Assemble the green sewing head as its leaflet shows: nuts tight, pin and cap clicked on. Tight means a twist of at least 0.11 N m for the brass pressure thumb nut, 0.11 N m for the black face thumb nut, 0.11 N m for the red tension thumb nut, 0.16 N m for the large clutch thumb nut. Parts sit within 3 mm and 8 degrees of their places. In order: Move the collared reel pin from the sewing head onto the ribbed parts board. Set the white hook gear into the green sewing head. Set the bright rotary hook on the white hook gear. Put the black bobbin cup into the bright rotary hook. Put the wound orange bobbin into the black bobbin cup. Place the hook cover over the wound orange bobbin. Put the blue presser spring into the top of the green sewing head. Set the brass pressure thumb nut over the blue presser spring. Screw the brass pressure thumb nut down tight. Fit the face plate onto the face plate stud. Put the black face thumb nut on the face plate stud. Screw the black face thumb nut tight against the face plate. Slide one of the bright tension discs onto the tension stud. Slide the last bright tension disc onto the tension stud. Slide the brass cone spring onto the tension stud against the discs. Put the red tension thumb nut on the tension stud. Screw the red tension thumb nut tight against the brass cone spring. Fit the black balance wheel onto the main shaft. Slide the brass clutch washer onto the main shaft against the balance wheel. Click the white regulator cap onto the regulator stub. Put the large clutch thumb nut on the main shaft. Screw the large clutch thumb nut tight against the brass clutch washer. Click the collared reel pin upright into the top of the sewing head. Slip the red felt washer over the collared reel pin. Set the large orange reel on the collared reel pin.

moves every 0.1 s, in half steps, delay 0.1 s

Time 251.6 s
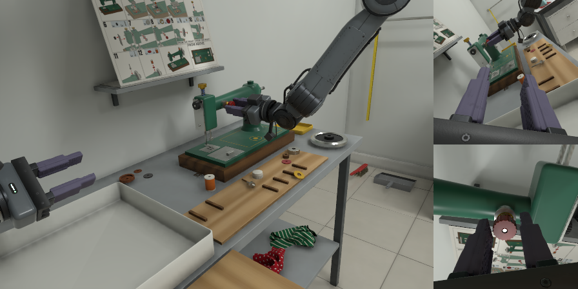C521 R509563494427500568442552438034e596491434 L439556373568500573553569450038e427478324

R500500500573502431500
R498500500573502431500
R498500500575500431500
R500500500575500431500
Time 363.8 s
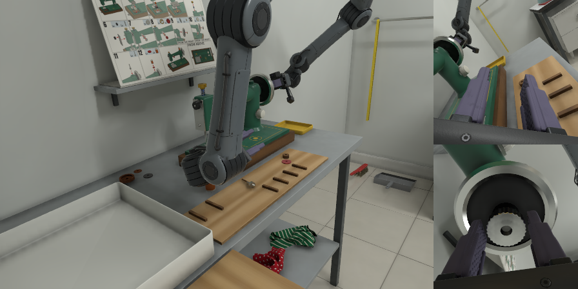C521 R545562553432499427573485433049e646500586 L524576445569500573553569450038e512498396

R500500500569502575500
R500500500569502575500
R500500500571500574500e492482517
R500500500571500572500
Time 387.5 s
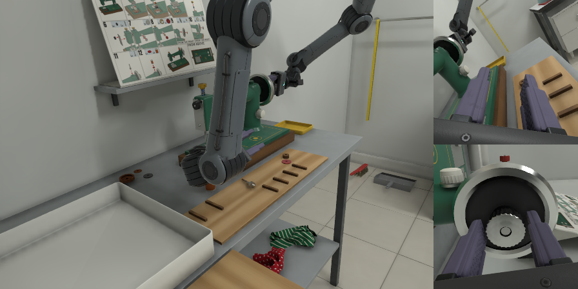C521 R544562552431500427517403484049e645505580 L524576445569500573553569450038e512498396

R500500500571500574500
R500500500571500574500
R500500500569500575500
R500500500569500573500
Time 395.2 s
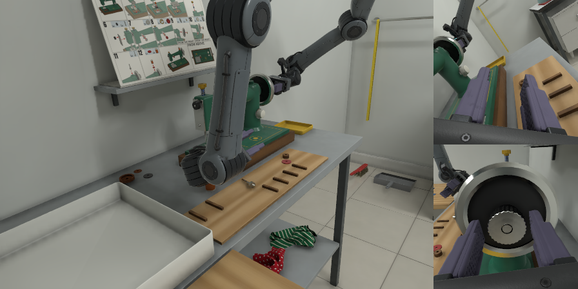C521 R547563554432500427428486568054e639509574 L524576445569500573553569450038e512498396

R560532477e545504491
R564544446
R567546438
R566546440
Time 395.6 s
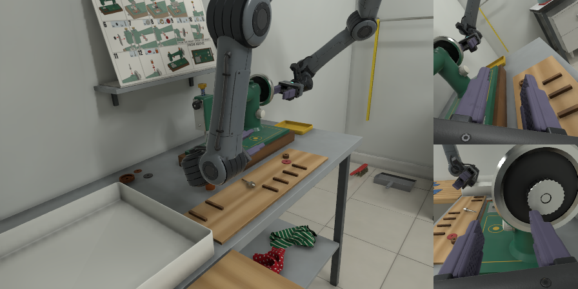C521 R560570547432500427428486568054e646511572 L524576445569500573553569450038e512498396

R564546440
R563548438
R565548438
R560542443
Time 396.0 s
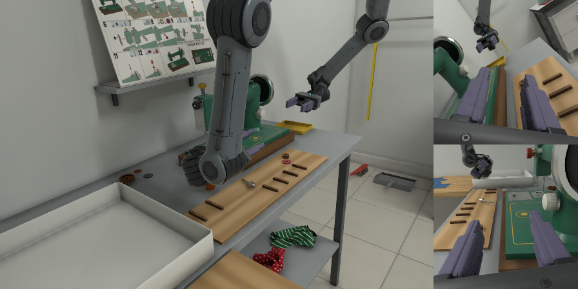C521 R576582532432500427428486568054e655514564 L524576445569500573553569450038e512498396

R551536452
R535526468
R515512486
hold
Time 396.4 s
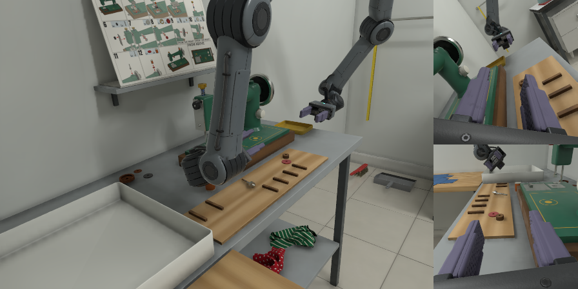C521 R584587525432500427428486568054e656515561 L524576445569500573553569450038e512498396

hold
hold
R500496500 L500496500
R500484500e506482501 L500484500e500484500
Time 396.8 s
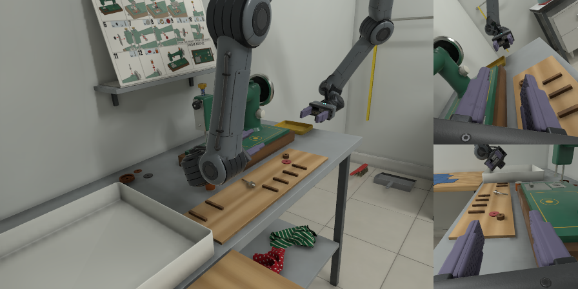C521 R584587525432500427428486568054e657515561 L524575445569500573553569450038e512498396

R500468500e504464502 L500468500e500468500
R500454502e510458499 L500456500e498456498
R500452500e514460496 L500454500e494454497
R500458500e508460497 L500456500e496456498
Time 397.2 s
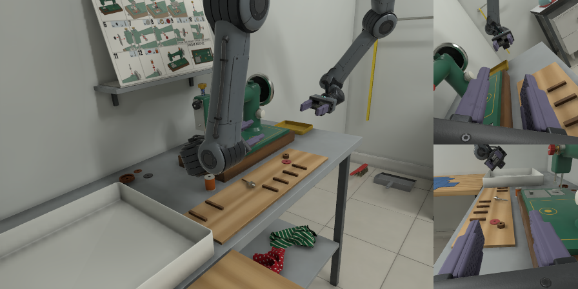C521 R584578525432500427428486568054e659507561 L524566445568500573553569450038e511489395

R500462500e502462498 L500460500e500462500
R500464500e498462498 L500464500e502464502
R500464500e498462500 L500464500e502464502
R500468500e490462501 L500470500e506468503
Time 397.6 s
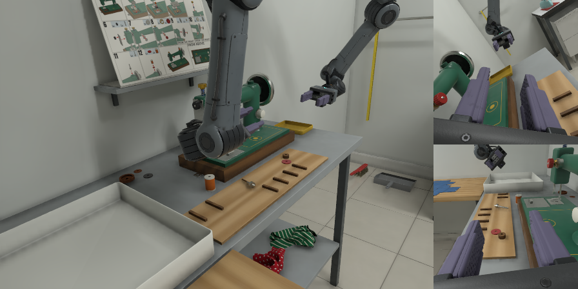C521 R584571525432500427428486568054e659501560 L524559445569500573553569450038e511482395

R500482500e482472502 L500484500e509480507
Le506494503
hold
hold
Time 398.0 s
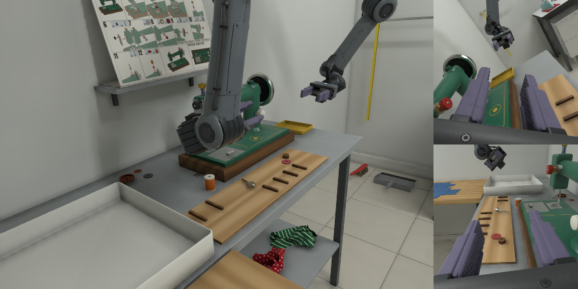C521 R584567525432500427428486568054e656495561 L524556445568500573553569450038e512478396

R500500500
hold
B499503500
B497508500
B494515500
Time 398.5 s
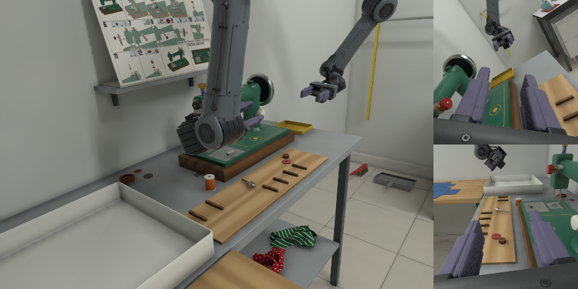C521 R583567524432500427428486568054e656495560 L523556444569500573553569450038e512478395

B492522500
B490529500
B487535500
B484540500
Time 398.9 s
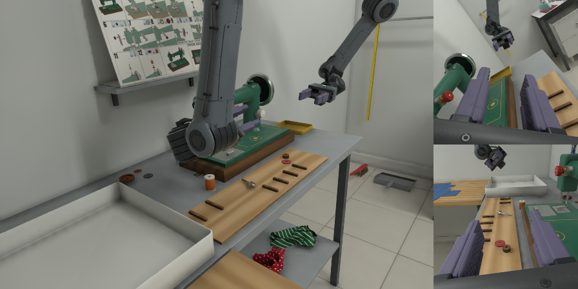C521 R578567512432500427428486568054e651495548 L518556432569500573553569450038e506478383

B483546500
B481551500
B480555500
B478558500
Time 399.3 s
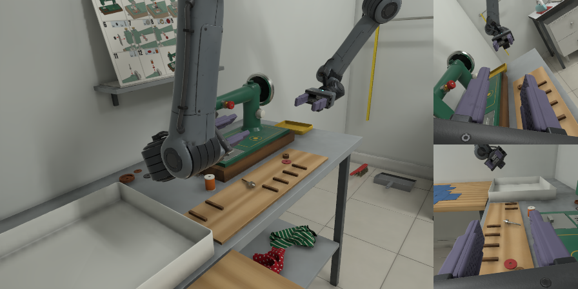C521 R568567490432500427428486568054e641495526 L509556410569500573553569450038e497478361

B477561500
B476563500
B476564500
B476565500
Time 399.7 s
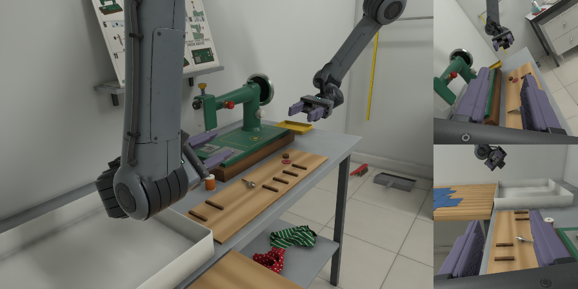C521 R558567466432500427428486568054e633495505 L498556386569500573553569450038e488478340

B476565501
B476564501
B476563500
B478560500
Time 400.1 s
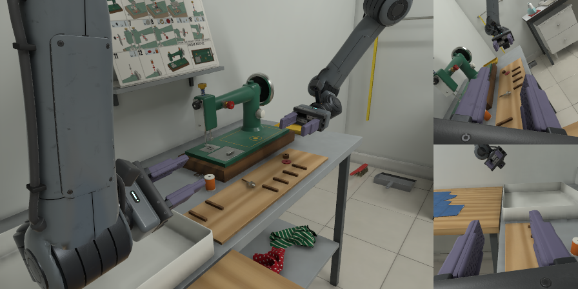C521 R544567434432500427428486567054e617495470 L485556354568500573553569450038e473478305

B479557500
B480553500
B481549500
B483545500
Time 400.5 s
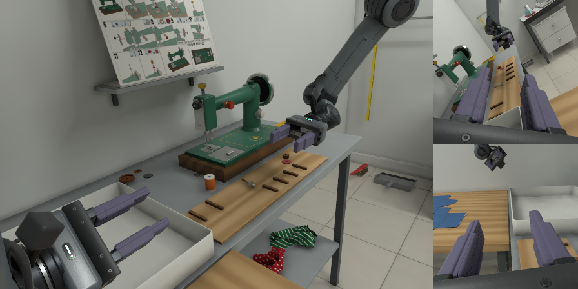C521 R534567410432500427428486567054e607495446 L475556330568500573553569450038e463478281

B486539500
B488533500
B490526500
B493519500
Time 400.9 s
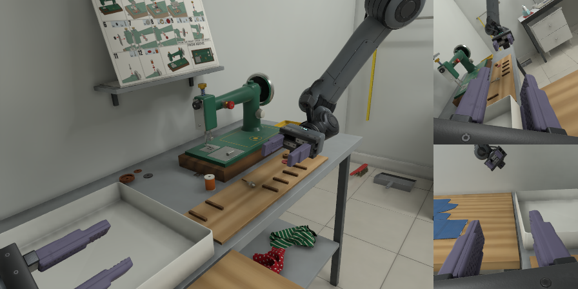C521 R528567395432500427428486568054e601495432 L468556315568500573553569450038e457478266

B495513500
L500500504 B498506500
hold
hold
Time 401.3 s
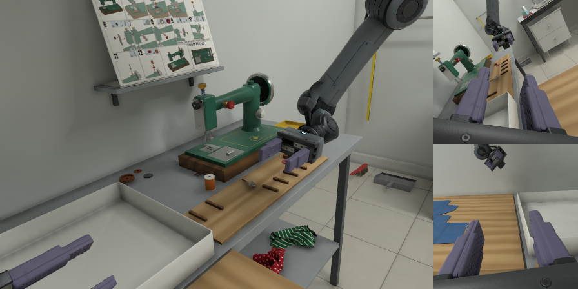C521 R526567392432500427428486567054e599495428 L467556312568500573553569450038e455478263

hold
hold
hold
hold
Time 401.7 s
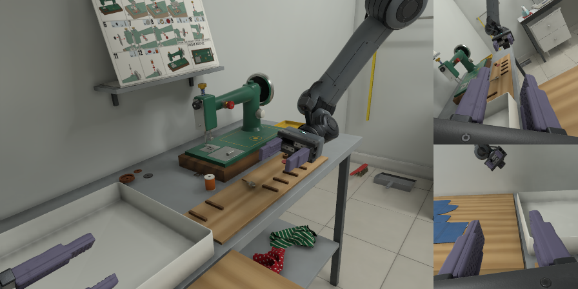C521 R526567392432500427428486567054e599495428 L467556312568500573553569450038e455478263

R501500510510498499494
R503500522522498496500
R504500534530496495500
R505500540534494494494
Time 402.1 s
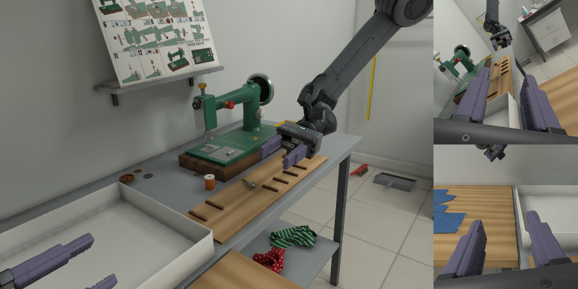C521 R527567396434512426426478563048e607493429 L467556312568500573553569450038e455478263

R499502542536494494500
R499506544535492492494
R497508547533490492500
R495510547534490494494
